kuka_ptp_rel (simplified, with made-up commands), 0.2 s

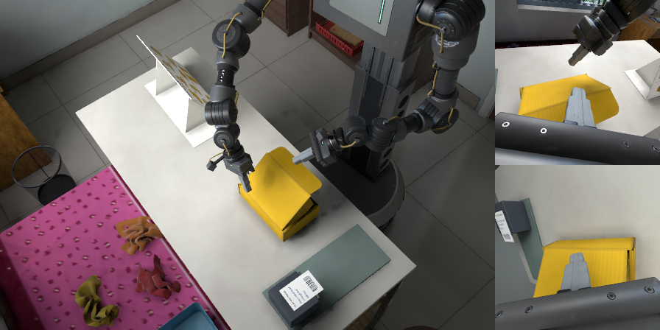R joints 64 5 -96 45 -42 6 132, 624 -3 150, 13 49 -86, -4 -87 -50, 0. L joints -7 8 -15 117 -29 -46 16, 472 80 239, 70 -49 -53, -58 -82 0, 0. Torso joints 939. Base. Camera 1098 642 1522, -33 -43 -84, -72 69 -7

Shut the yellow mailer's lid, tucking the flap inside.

R: PTP_REL {A1 -0.20, A2 0.66, A3 0.28, A4 1.46, A5 0.07, A6 -0.83, A7 0.28}
R: GRIP(0.5)
L: PTP_REL {A1 -1.06, A2 -0.11, A3 -0.01, A4 -0.10, A5 0.85, A6 0.95, A7 -1.14}
